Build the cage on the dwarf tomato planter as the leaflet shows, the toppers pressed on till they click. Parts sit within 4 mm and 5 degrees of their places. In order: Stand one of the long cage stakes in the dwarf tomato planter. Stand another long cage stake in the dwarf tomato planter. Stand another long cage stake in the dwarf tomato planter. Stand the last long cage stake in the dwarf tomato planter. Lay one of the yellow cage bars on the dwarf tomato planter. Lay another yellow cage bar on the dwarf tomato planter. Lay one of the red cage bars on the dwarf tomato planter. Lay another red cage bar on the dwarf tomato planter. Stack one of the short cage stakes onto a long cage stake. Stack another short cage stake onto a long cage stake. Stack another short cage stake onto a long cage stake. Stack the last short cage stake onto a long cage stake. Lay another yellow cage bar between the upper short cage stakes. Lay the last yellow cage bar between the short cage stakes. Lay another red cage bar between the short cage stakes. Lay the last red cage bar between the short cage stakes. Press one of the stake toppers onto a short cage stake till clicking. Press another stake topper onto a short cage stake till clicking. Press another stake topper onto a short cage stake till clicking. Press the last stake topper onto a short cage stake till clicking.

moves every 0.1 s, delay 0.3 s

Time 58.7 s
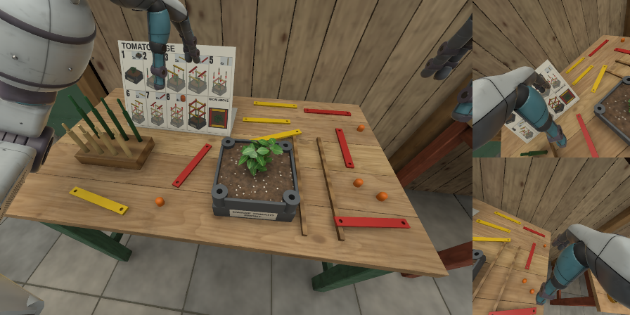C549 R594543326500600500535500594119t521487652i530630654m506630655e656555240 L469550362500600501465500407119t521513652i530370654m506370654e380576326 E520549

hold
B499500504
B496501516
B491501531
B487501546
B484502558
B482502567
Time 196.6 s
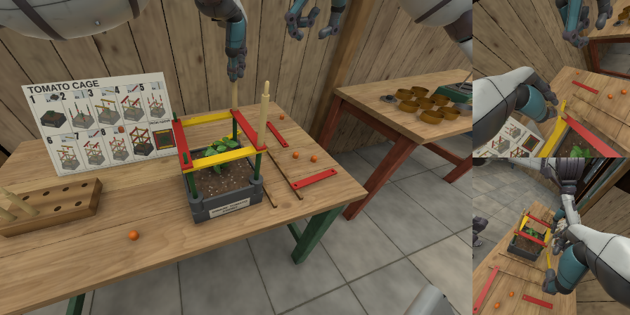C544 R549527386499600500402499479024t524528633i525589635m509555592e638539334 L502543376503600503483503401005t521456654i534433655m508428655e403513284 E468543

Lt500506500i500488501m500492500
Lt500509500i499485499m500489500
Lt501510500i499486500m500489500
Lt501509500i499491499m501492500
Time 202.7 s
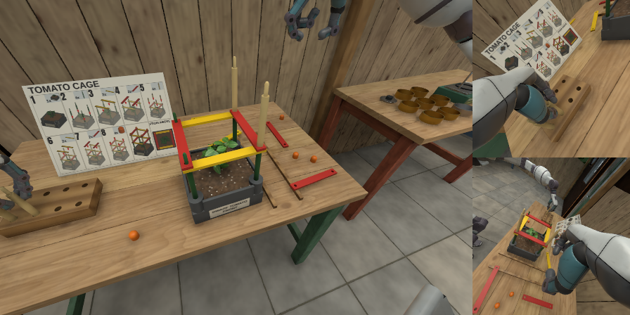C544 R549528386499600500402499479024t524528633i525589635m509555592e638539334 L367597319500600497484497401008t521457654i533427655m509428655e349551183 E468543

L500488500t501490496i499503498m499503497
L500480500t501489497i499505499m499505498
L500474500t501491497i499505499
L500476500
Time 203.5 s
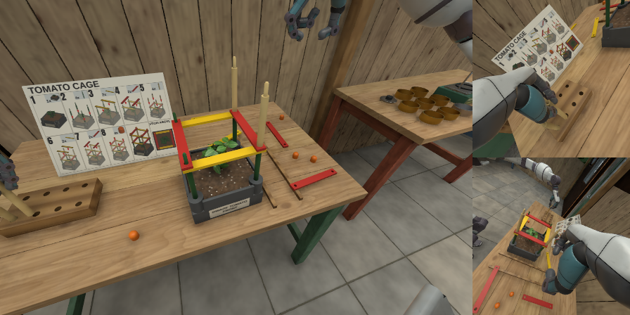C544 R549528386499600500402499479024t524528633i525589635m509555592e638539334 L367586318500600497484497401004t522454653i534429655m508431654e349549184 E468543

hold
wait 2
L504488500
L511476501
L525469501e499487507
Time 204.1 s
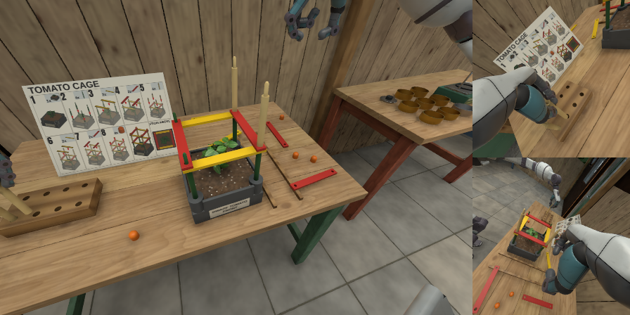C544 R549528386499600500402499479024t524528633i525589635m509555592e638539334 L367584319500600497484497401004t522454653i534429655m508431654e349548185 E468543

L538469501
L544468501501500500500
L545468502
L545469501
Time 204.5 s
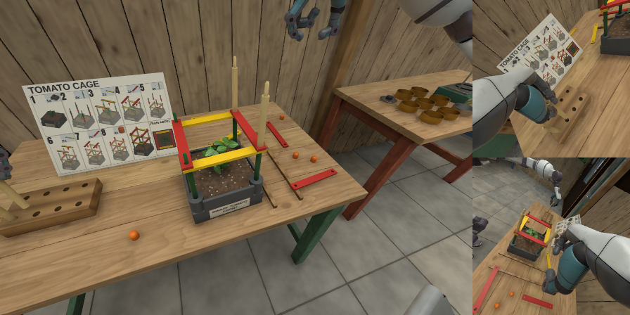C544 R549528386499600500402499479024t524528633i525589635m509555592e638539334 L373576319500600497484497401004t522454653i534429655m508431654e349545186 E468543

L546470502e501484521
L546471502501500499500
L547472501
L548474501
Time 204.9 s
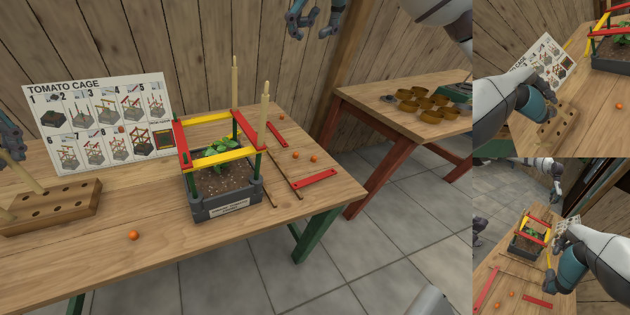C544 R549527386499600500402499479024t524528633i525589635m509555592e638539334 L392562319500600498484498401004t522454653i534429655m508431654e349540193 E468543

L549474502501501499500e505483529
L549475502e506481529
L549476501e508480532
L550478501501500499500e510479533
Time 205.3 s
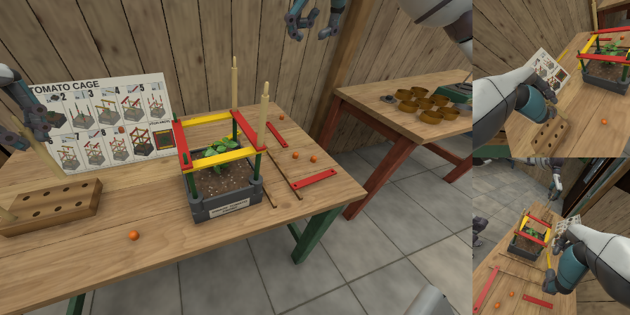C544 R549528386499600500402499479024t524528633i525589635m509555592e638539334 L412551320500600499484499401003t522454653i534429655m508431654e350534203 E468543

L551480501
L551481501
L552483501501501499500
L553484502e518478537
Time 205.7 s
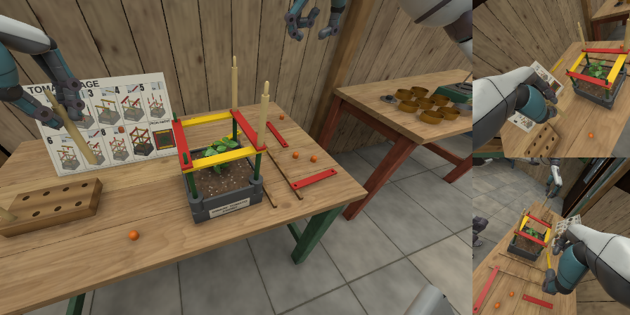C544 R549528386499600500402499479024t524528633i525589635m509555592e638539334 L434540320501600500483501401003t522454653i534429655m508431654e353525217 E468543

L553485502501500499500t500492498i499506498m500503498e521474536
L552486501501500499500
L549489501501500499500
L533501501
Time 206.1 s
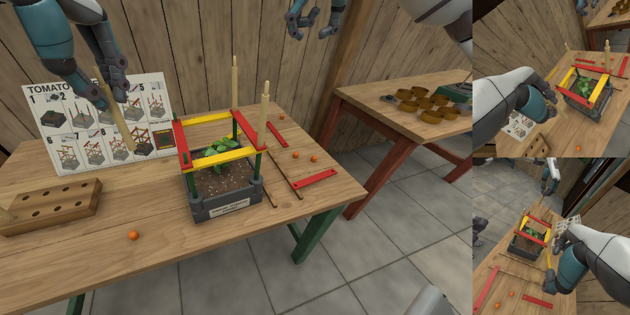C544 R549528386499600500402499479024t524528633i525589635m509555592e638539334 L456533321502600502483502402003t522454653i534429655m508431654e360516233 E468543

L515513500
L503513499
hold
hold
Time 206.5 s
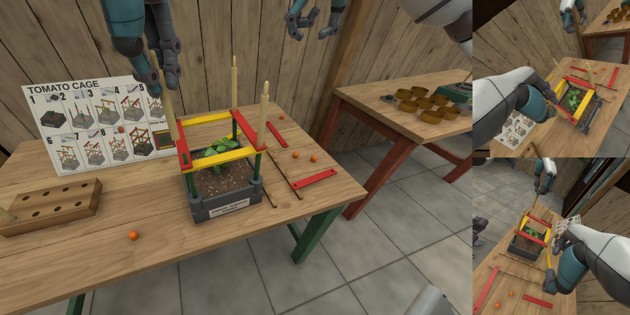C544 R549528386499600500402499479024t524528633i525589635m509555592e637539334 L475529321502600503483503401003t521454653i534429655m509431654e369508246 E468543

hold
hold
hold
hold
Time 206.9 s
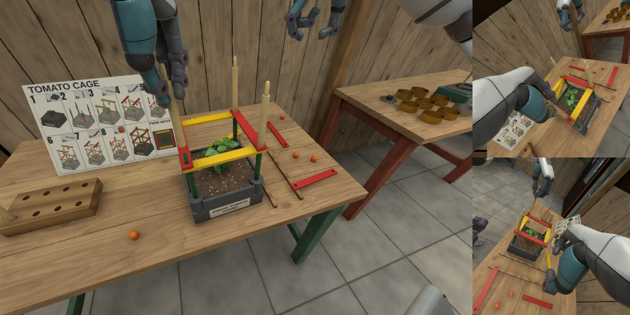C544 R549528386499600500402499479024t524528633i525589635m509555592e638539334 L477532321503600503483503401003t521454653i534429655m509431654e369509247 E468543

L500500500
hold
L500504500
L500510500499500500500
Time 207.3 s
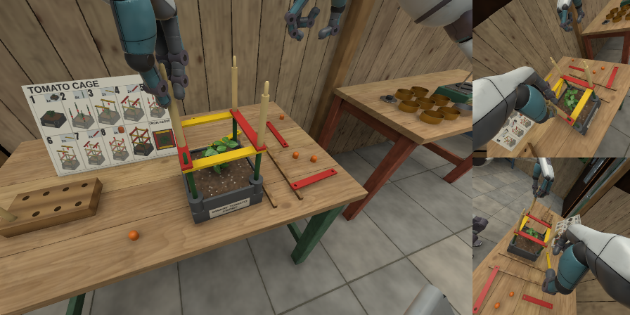C544 R549528386499600500402499479024t524528633i525589635m509555592e638539334 L477532321503600503483503401003t521454653i534429655m509431654e369510247 E468543

L499513500
L500512500e498504499
L500510500e498502498
L500508500
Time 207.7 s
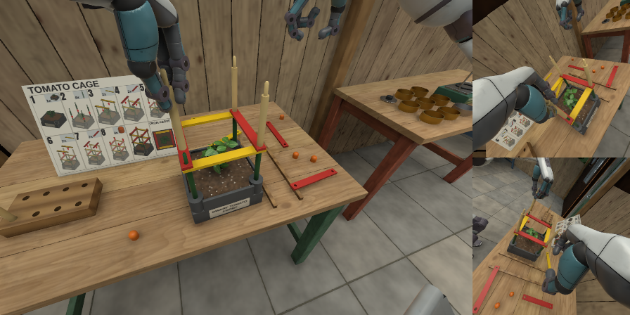C544 R549528386499600500402499479024t524528633i525589635m509555592e638539334 L477535321503600502483502401003t521454653i534429655m509431654e369511247 E468543

L500505500
L500503500
hold
hold
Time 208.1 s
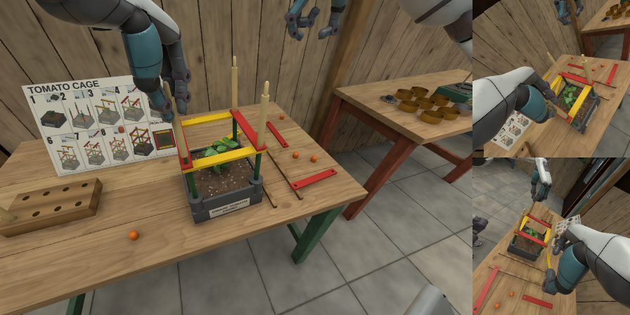C544 R549528386499600500402499479024t524528633i525589635m509555592e638539334 L476539321503600502483502401003t521454653i534429655m509431654e368512247 E468543

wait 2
L500505500
L500510500t501494498i499505498m500502499
L500512500t500498500i499502500m500501500
L500509500t500501500i500499500m500499500
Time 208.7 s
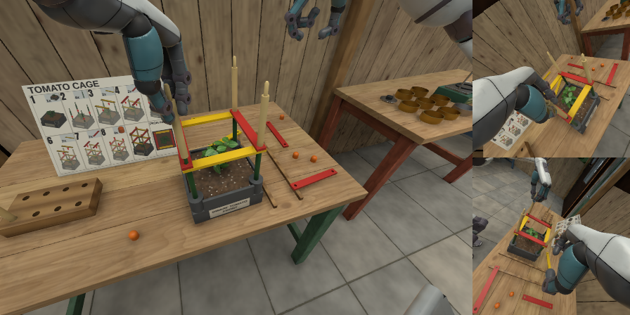C544 R549528386499600500402499479024t524528633i525589635m509555592e638539334 L476540321503600502483502401003t521454653i534429655m509431654e368513247 E468543

L500505500
Lt500501500i500499500m500499500
Li500499500m500499500
Lt500503500i500497500m500496500
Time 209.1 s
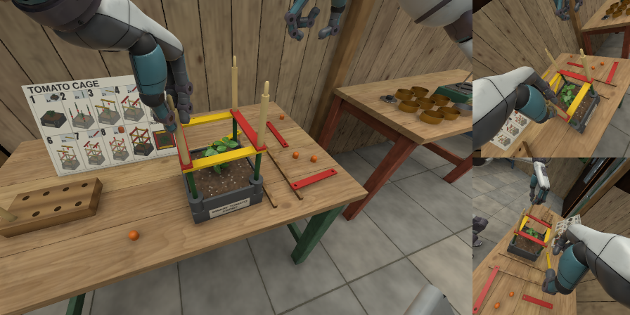C544 R549528386499600500402499479024t524528633i525589635m509555592e638539334 L476544321503600502483502401006t521455653i534428655m509430654e368515247 E468543

Lt500507500i500493500m500491500
Lt500510500i499489500m500488500
Lt500511500i500489500m500488500
Lt500508500i500493500
hold
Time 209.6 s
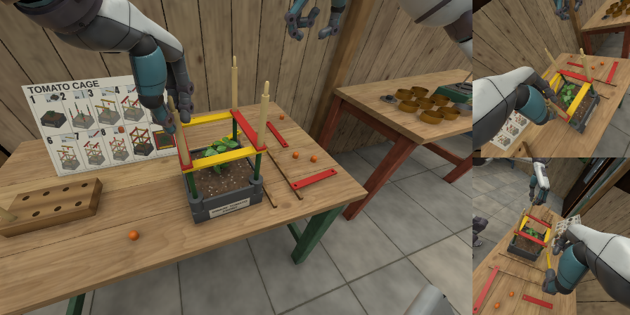C544 R549528386499600500402499479024t524528633i525589635m509555592e638539334 L476544321503600502483502401016t521460653i534423655m508423654e367516247 E468543

hold
L500490500
L500477500
L500462500e505478498
